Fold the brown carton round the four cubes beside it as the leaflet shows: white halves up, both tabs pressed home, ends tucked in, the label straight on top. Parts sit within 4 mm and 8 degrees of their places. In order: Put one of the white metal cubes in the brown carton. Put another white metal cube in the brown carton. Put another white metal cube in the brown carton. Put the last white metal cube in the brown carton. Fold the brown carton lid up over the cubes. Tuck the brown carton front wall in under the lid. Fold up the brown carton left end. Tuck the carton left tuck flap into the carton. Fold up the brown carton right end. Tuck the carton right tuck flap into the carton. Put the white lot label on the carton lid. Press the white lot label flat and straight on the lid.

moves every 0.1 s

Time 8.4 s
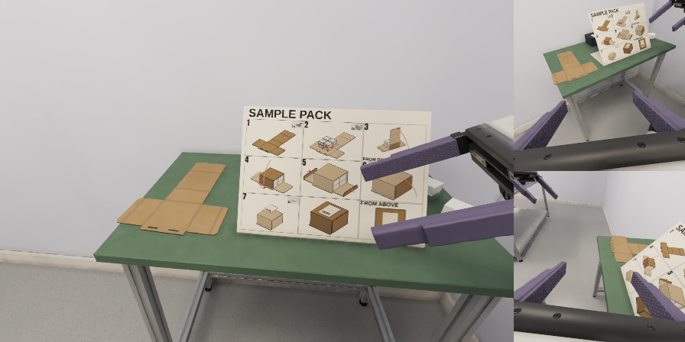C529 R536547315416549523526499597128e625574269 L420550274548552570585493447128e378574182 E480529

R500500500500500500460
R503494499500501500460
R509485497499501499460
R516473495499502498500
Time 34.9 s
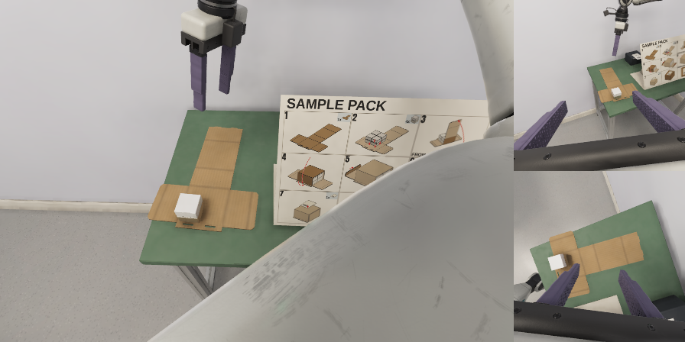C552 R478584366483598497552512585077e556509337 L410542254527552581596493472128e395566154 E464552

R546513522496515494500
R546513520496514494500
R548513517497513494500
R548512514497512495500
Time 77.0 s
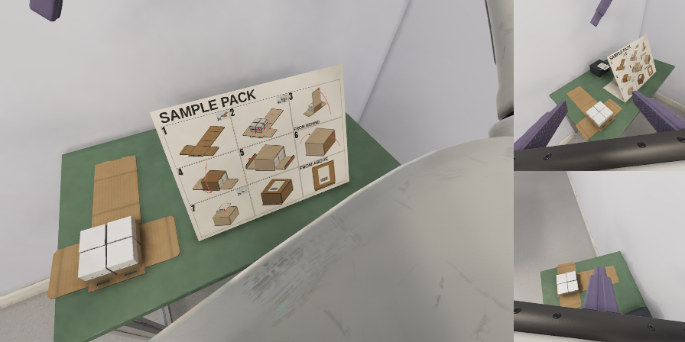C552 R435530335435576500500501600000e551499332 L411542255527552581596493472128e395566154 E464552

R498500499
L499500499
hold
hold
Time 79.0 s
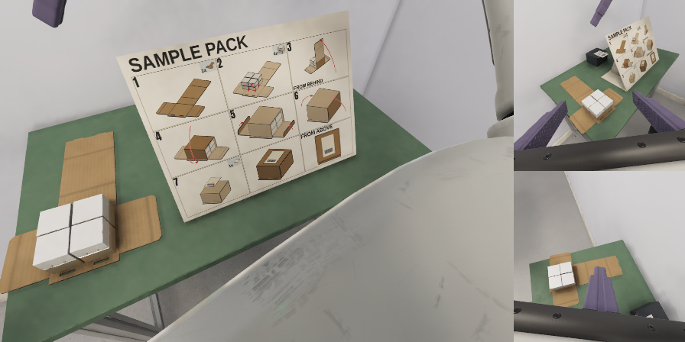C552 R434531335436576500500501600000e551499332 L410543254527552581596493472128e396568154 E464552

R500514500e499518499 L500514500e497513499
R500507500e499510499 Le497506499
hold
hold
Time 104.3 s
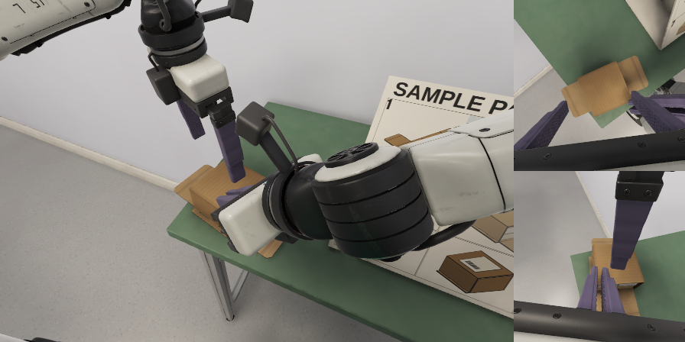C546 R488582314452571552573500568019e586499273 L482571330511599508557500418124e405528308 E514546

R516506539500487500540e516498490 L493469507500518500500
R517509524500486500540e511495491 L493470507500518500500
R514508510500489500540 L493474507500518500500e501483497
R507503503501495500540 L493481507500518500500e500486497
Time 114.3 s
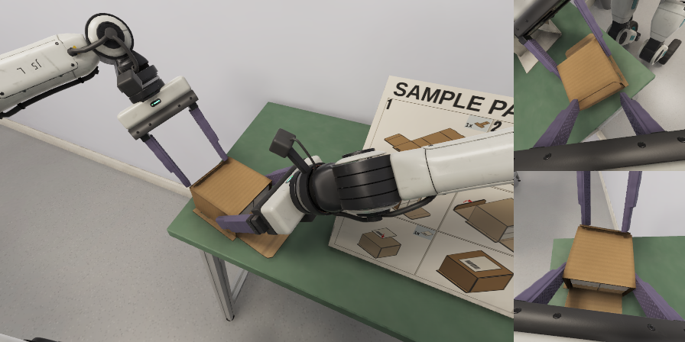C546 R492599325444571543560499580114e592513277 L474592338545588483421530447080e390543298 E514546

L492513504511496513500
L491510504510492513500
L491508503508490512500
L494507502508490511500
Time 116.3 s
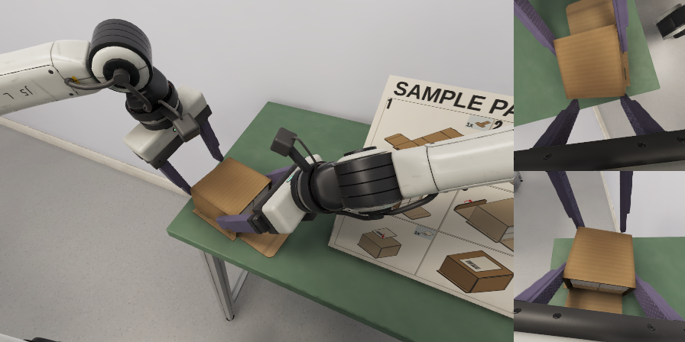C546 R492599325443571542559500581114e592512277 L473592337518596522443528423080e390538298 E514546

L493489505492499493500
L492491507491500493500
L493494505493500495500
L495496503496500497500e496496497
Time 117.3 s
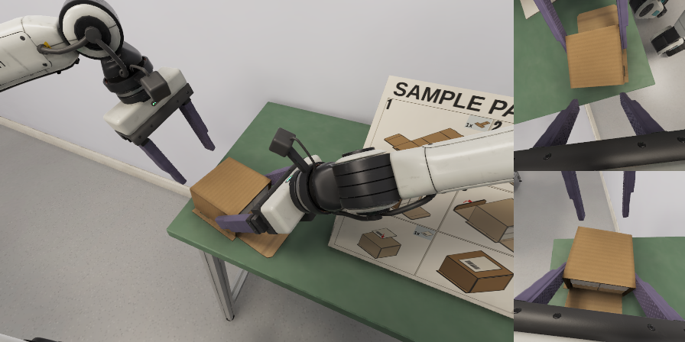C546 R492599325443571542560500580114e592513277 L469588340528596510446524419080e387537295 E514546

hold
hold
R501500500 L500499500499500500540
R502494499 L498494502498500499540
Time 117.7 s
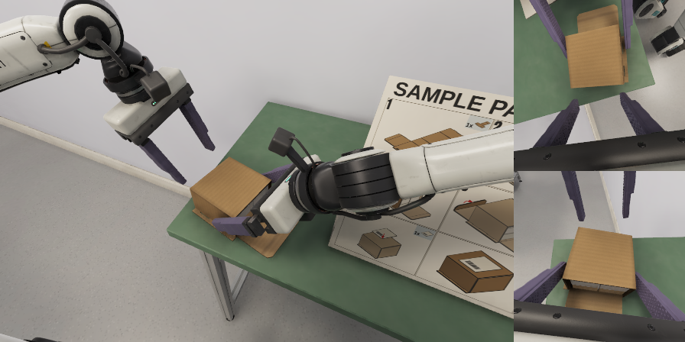C546 R492599325443571542560500580128e592513277 L469588339528596509446524419080e387537295 E514546

R503487498 L497489503497501498540
R504478497 L501492500492502495540
R505472496499500500496e496464484 L508498495487503492525
R507473495498500498500e486451479 L512501493485503490500
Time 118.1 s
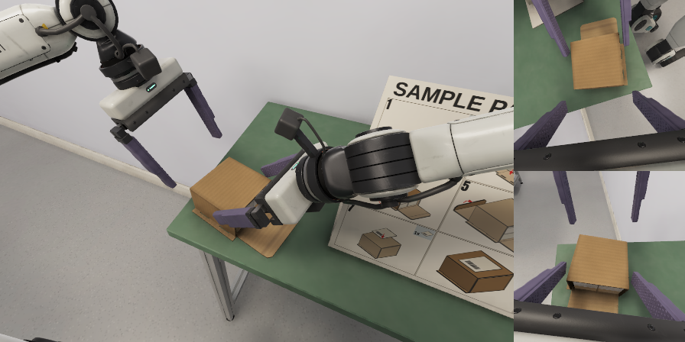C546 R494590324443571542560500580128e592503272 L470585339535594497445518418128e388537296 E514546

R507477494497499496500e478451478 L513501493485504490500
R507485495496500494500e479463482 L511501494488503491500
R507493496495501493500e485479489 L509500496490502493500
R506497495494500492500e497496498 L508500496491502494500
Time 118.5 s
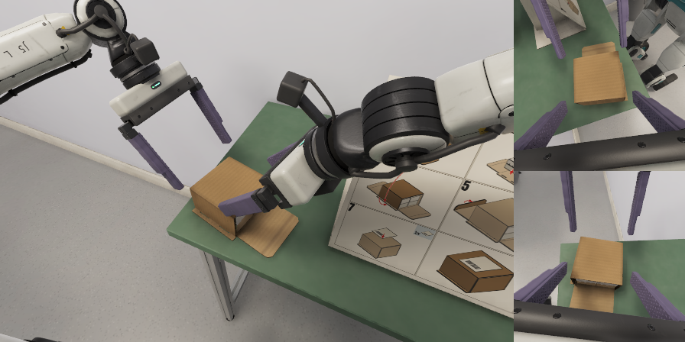C546 R497583322448576539560500580124e584487265 L474585337546587480444511418128e391540299 E514546

R507500494492500490500e504506504 L509500495490502493500
R510504491490500488500e501508507 L510501494487503492500
R511509490489500486500 L509500495487503492500
R512515490488500485500 L508500496491502494500
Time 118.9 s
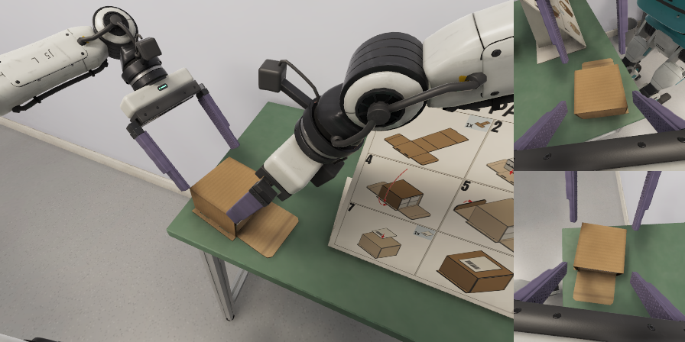C546 R501585318464589527560500580124e583489267 L479585334554575461441502420128e396544302 E514546

R512521490488501485500 L505500497495501496500
R512526490489501486500
R510526491491500488500
R507520494494500491500
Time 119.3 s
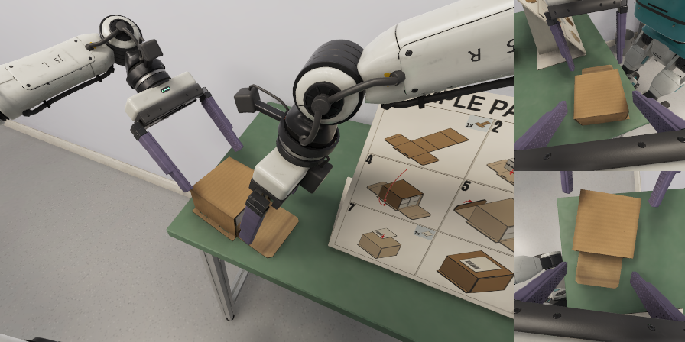C546 R506595314484598512560501580124e575493274 L480585334557571457440500420128e397545303 E514546

R504511497496500495500
R502504499
R501501500500500499500
hold
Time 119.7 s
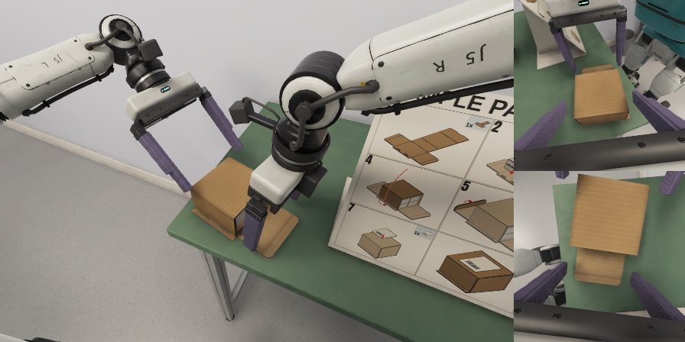C546 R507598313489599508560500580124e572495275 L480585334557571458440500420128e397545303 E514546

hold
R500502500499500499500 L500504500
R500506500498500498500 L501509499
R499511500497500496500 L502516498
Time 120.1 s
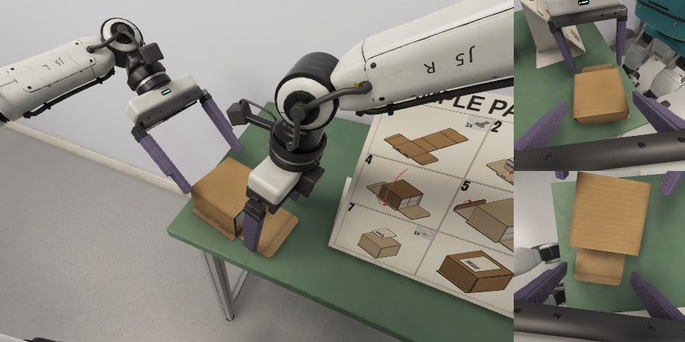C546 R507599313491599507560500580124e571496276 L480587334557571458440500420128e397546303 E514546

R500513501496500494500 L503521498
R500513501496500494500 L504523498
R500513500496500495500 L504523497
R500511500 L503518497
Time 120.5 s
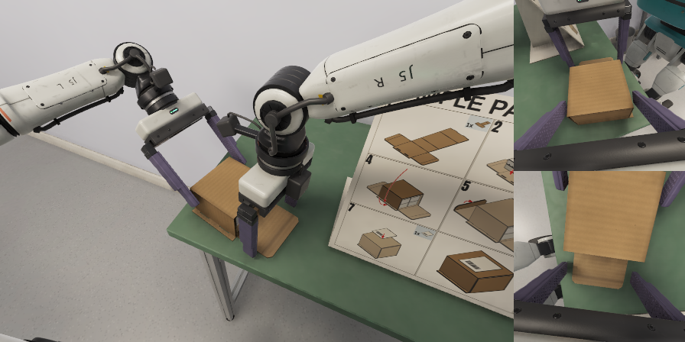C546 R507605313499600501560500580124e565500280 L482596333557571458440500420128e397550302 E514546

R500508500 L502512498
R500504500
R500503500
L500500500
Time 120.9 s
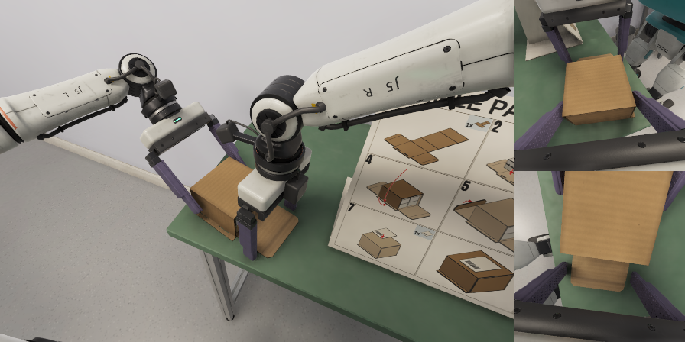C546 R507607313500600500560500580124e564502281 L482599332557571458440500420128e397551302 E514546

R500501500
hold
R500501500500500500478 L500500500500500500477
hold
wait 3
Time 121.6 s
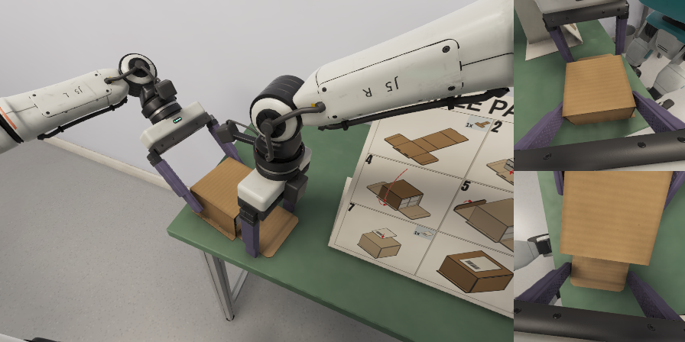C546 R507607313500600500560500580107e564502281 L482599332557571458440500420114e397551302 E514546

hold
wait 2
R500498500
R499495500
R498490501
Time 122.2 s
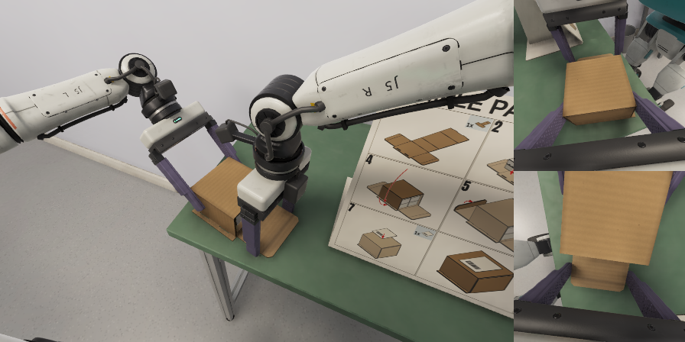C546 R507607313500600500560500580107e563502280 L483599332557571458440500420114e397551302 E514546

R497485502
R495484504 L500500500500500501500
R494486505
R493487506
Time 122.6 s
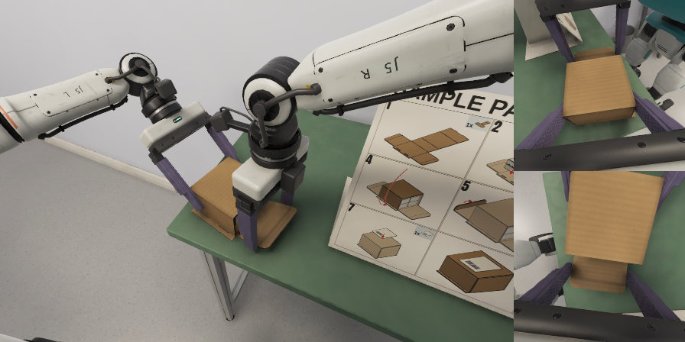C546 R506601314501600500560500580107e563500280 L482599332556571457440500420114e397551302 E514546

R492488506
R493491506
R495494505500501501512
hold
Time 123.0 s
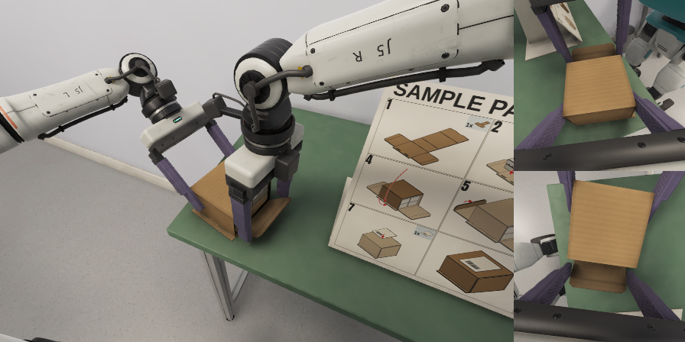C546 R504598316501600499560500580107e561500280 L482599332556571458440500420114e397551302 E514546

hold
R499500502501500501500
hold
R500500499 L500500500
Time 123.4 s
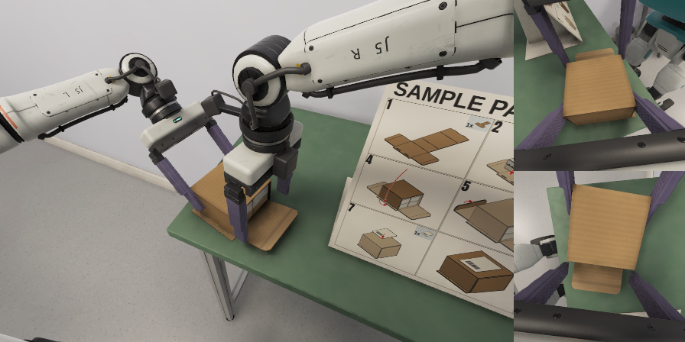C546 R503598316500600500560500580119e561500280 L482599332556571458440500420114e397551302 E514546

hold
hold
hold
R504502496501500502500
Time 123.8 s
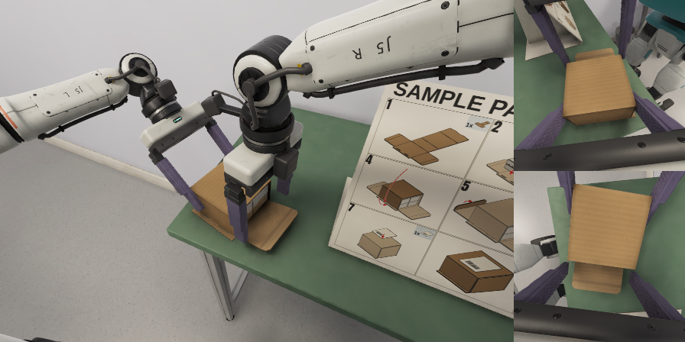C546 R503598316500600500560500580119e561500280 L482599332556571458440500420114e397551302 E514546

R509503491503500504500e516490493
R515504486505500506500e524485488
R518505483506500507500
R519506481506500508500
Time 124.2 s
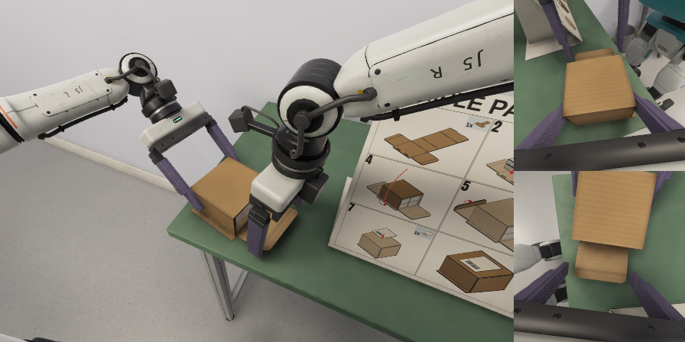C546 R510600310490599508560499580119e571494275 L482599332556571458440500420114e397551302 E514546

R518506482506500509461
R514506487507500509500
R509506492507500509500
R505507496507500510500e518499491
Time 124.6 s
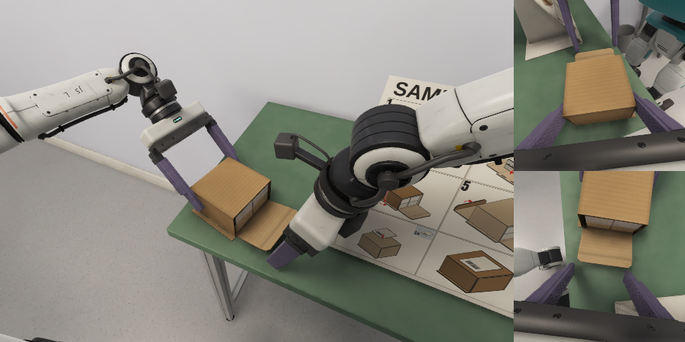C546 R515602305476595519560500580085e583490268 L482599332556571458440500420114e397551302 E514546

R502506498507500510500e520504494
R499505500507500510500e519509497
R495504503507500509500e520515501
R493502505507499508500e524524503
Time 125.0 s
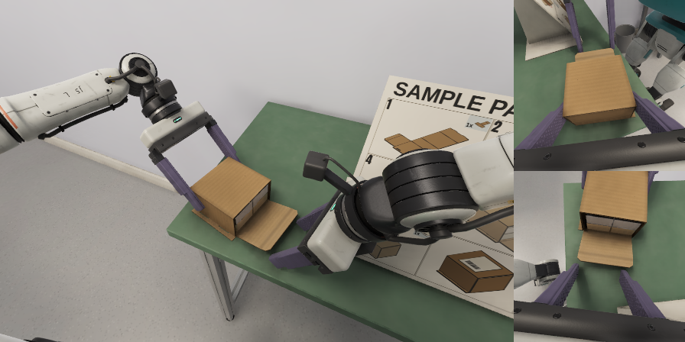C546 R514604305463588528560500580080e591494267 L482599332556571458440500420114e397551302 E514546

R491499507508499509500e529531502
R491494508510496509500e529533499
R491489509513493507500e527529496
R492487509515491505500e523524494
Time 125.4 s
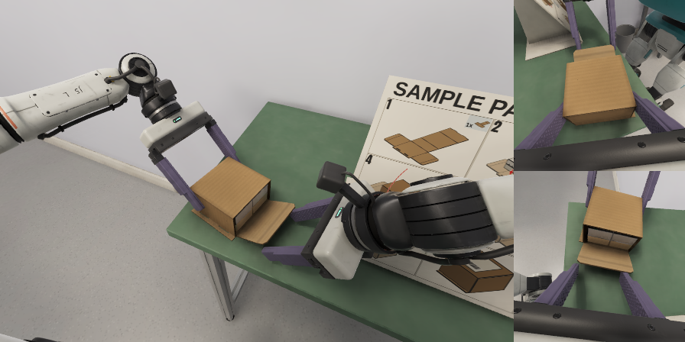C546 R510601308451578539555493583080e604506267 L482599332556571458440500420114e397551302 E514546

R493487509516490503500e520524494
R492487510515490500500e515522497
R491487511513490499500e508513499
R490487511510492499500e498501502
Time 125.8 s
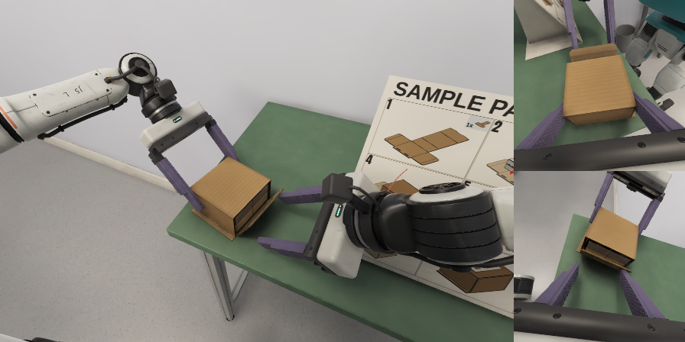C546 R507596313444569546542476588080e609514265 L482599332556571458440500420114e397551302 E514546

R490489509507495498500
R491491506503497498500
R494493504500498498500
R495494503500499498500
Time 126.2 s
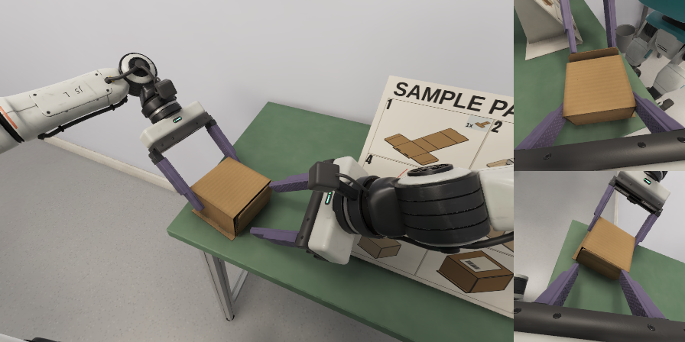C546 R503592315444569546537471588080e605510267 L482599332556571458440500420114e397551302 E514546

R495495502499500497500
R494497503498500496500
R494499504498499495500
R494501504498499494500
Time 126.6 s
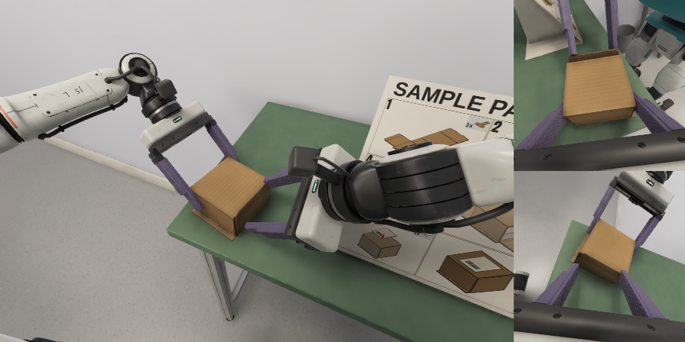C546 R501591317448574544535471589080e598502268 L482599332556571458440500420114e397551302 E514546

R495502504498500494500e472477503
R495503504497500494500e472479502
R494504505497499495500e473484502
R493506505497499495500e474488503
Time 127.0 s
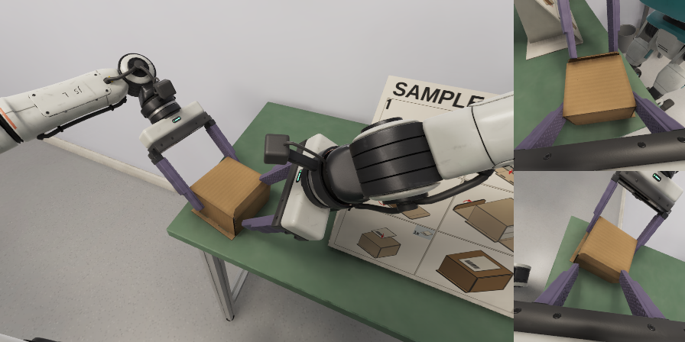C546 R500591318456579542533471590080e586492269 L482599333557571458440500420114e397551302 E514546

R494507505497499494500e474491504
R497509502495500490500e473493505
R500512499492501486500e472497507
R504513495491502484500
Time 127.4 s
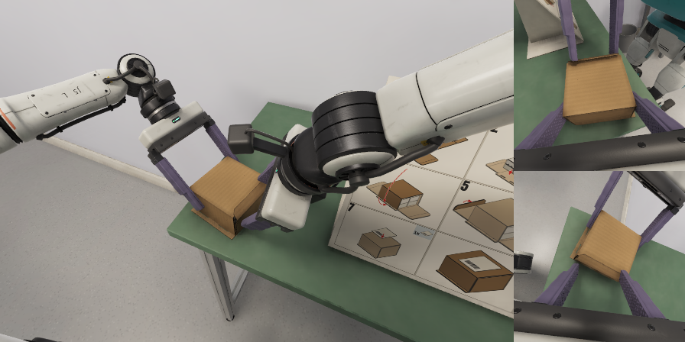C546 R500592319472588538531471591081e575487269 L482599333557571459441501419114e397551302 E514546

R507513492490504484500
R508510491490508485500
R507508492490510486500
R505506494491510488500
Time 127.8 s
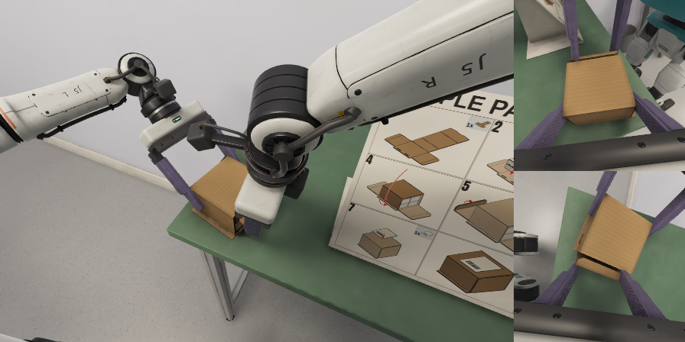C546 R502594316496596529535474590081e563487271 L482599333557571458440501420114e397551302 E514546

R504508495492509490500
R500506497495505495500
hold
hold
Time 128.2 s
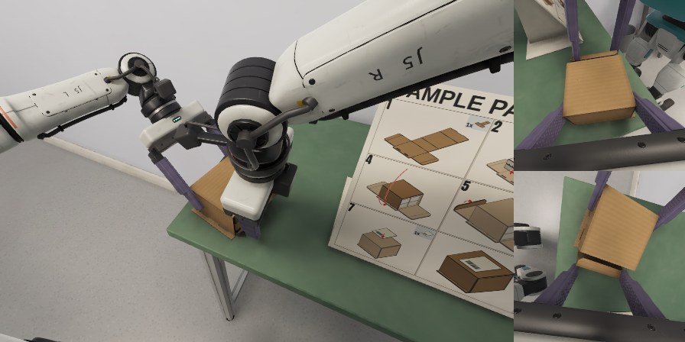C546 R503595315505597525538475589081e558489272 L482599333557571458440501420114e397551302 E514546

hold
hold
hold
R499504500498502499500
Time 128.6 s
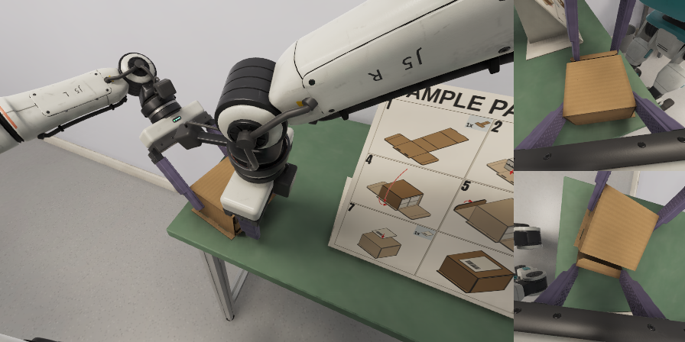C546 R503595315505597524538476589081e558489273 L482599333557571458440501420114e397551302 E514546

R498504502497503498500
R496504504497506498500
R495504504497508498500
R494504504498511499500e488510507
